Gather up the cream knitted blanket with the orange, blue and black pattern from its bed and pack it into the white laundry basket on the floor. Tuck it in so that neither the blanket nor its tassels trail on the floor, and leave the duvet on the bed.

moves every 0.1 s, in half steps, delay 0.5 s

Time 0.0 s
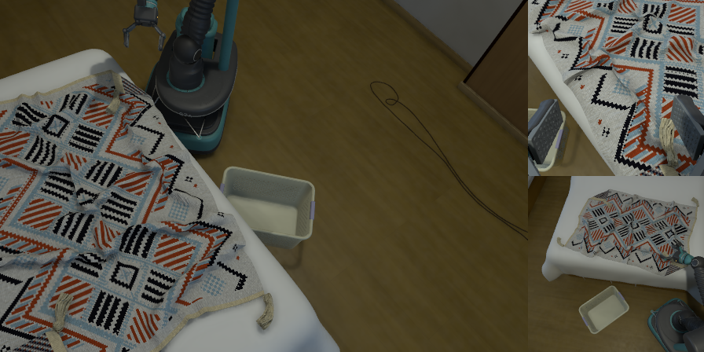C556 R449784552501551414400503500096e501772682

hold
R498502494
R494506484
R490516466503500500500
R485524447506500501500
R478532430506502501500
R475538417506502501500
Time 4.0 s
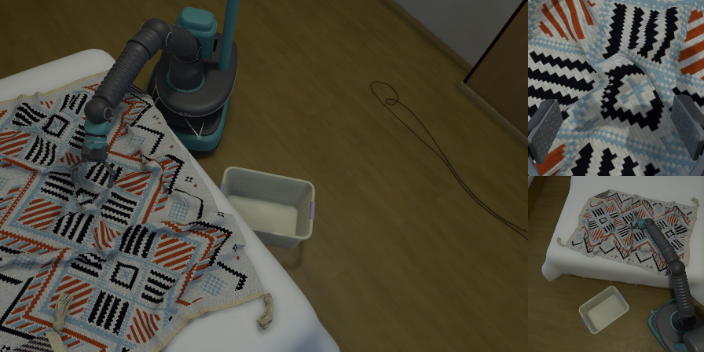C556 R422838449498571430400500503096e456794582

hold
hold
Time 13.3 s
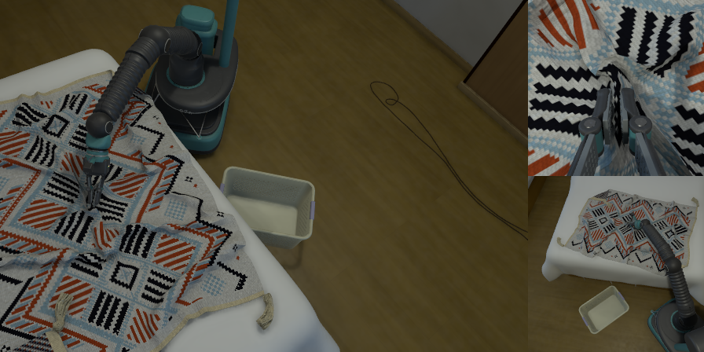C556 R424842442498571429400500502007e455794575

R500462500e499462498
R500466500e499462498
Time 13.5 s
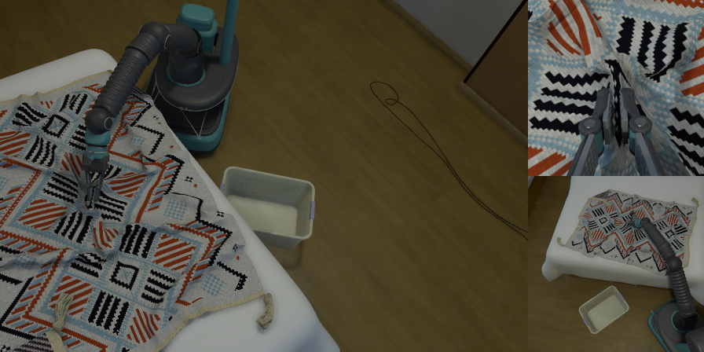C556 R424837442498571429400500502007e455790575

R500476500e499464498
hold
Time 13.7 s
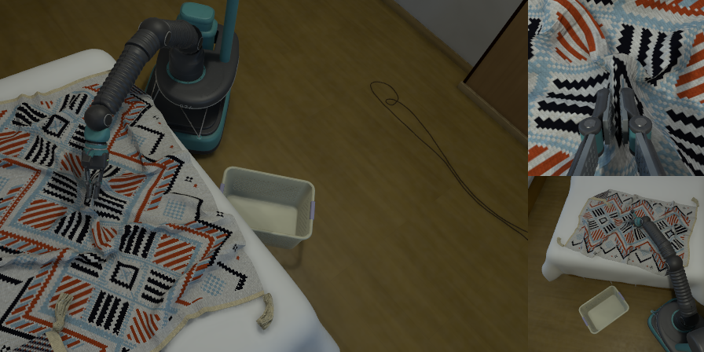C556 R424832442498571429400500502007e455784575

hold
hold
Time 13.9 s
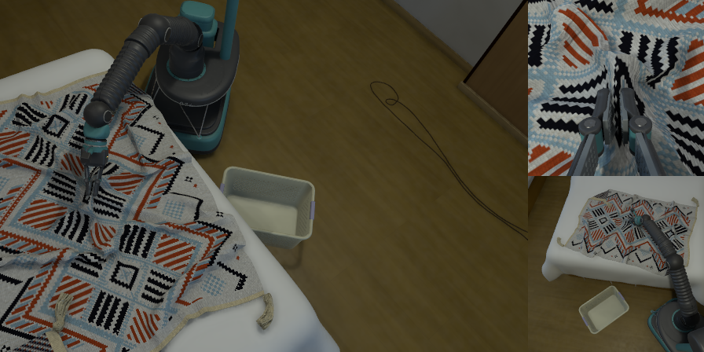C556 R424829442498571429400500502007e455782575

hold
hold
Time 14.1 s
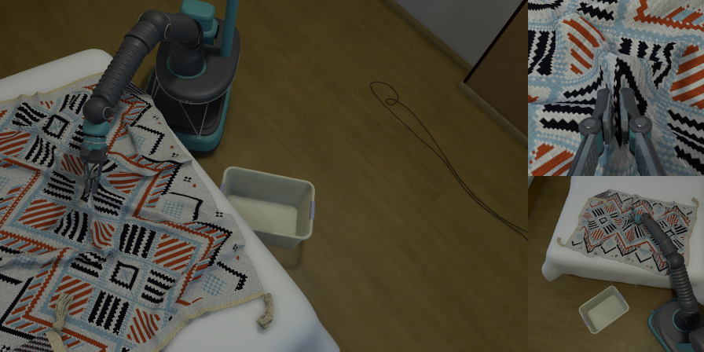C556 R424825442498571429400500502007e455776574

hold
hold
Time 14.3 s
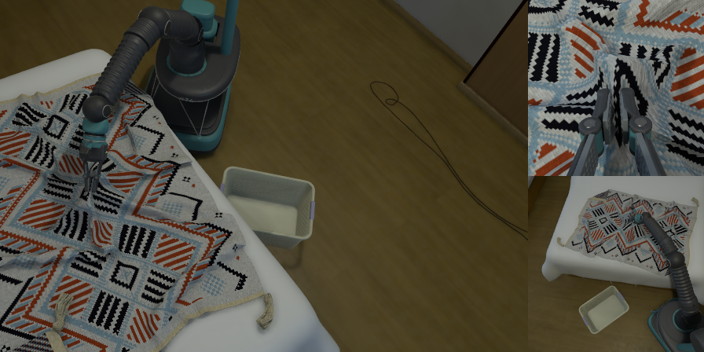C556 R424825442498571429400500502007e455775574

hold
R500492500
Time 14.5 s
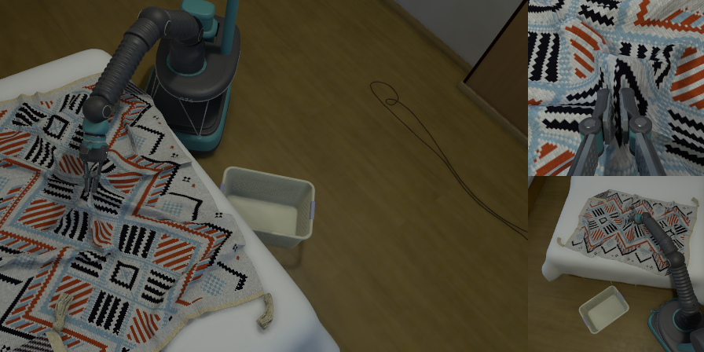C556 R424825442498571429400500502007e455776574

R501484502
R501468504497498500500
R502456506
R505438509497500500500
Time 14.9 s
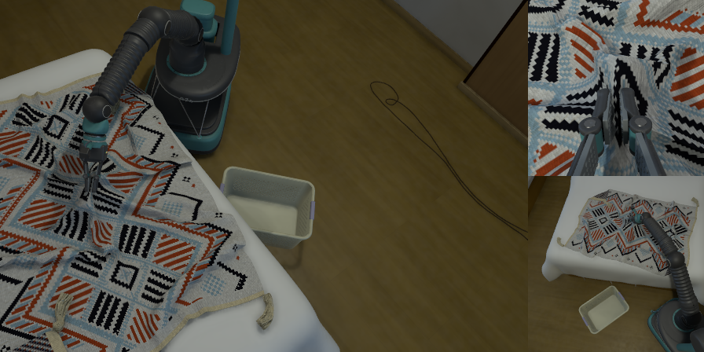C556 R424825442498571429400500502007e455776574

R509424511494500499500
R513410515494498499500
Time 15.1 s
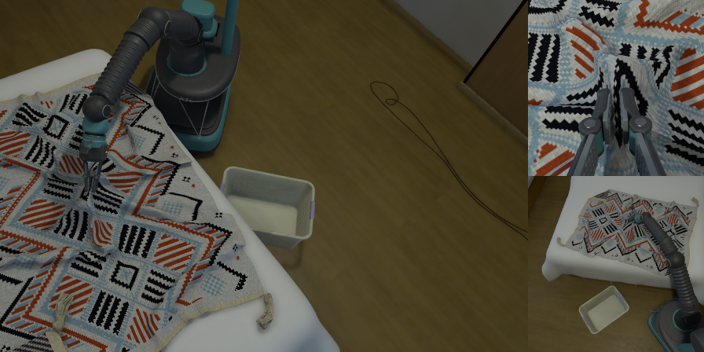C556 R424824442498571429400500502007e455775574

R517402517494498499500
R523396522493498501500
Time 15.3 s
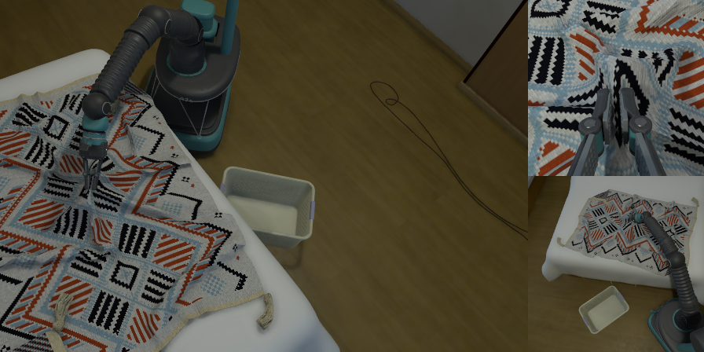C556 R424820442499570429400500502007e455775575

R529394525493496501500
R534396526494496499500
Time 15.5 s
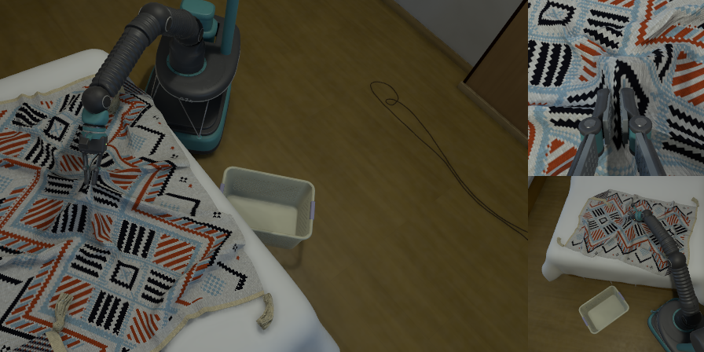C556 R425813443499569428400500502007e456773576

R539398528494494499500
R544398531493494501500
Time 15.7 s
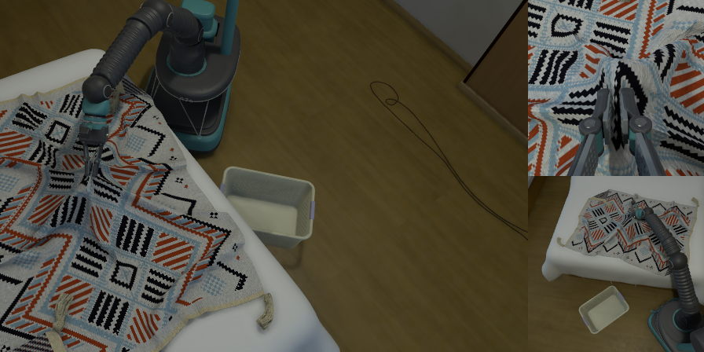C556 R426804445499568426400500501007e456770579

R546400534492494499500
R553406536493492498500
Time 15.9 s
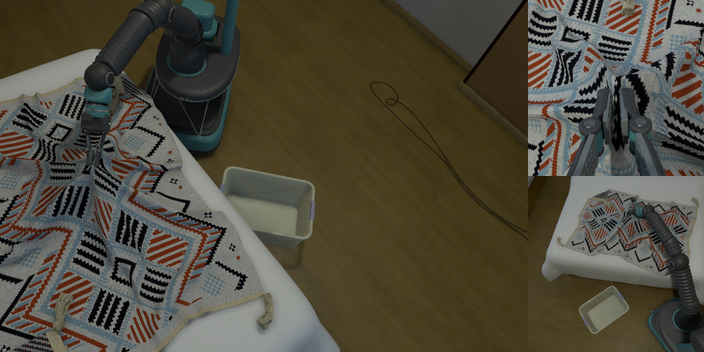C556 R429793447500566425400500500007e458767582

R556410537496492498500
R565414537497490500500
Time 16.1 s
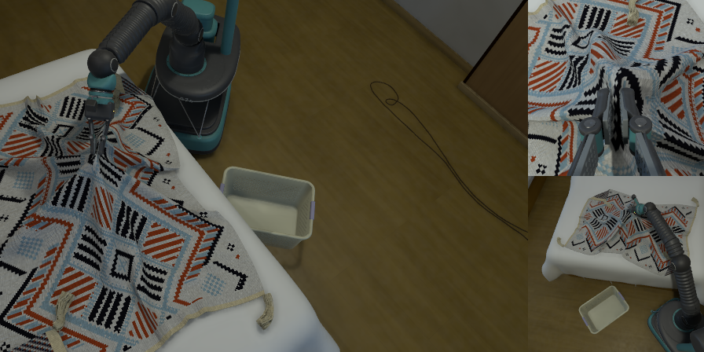C556 R433783450501564423400500499007e459765584

R567418538497490500500
R571420540497488500500
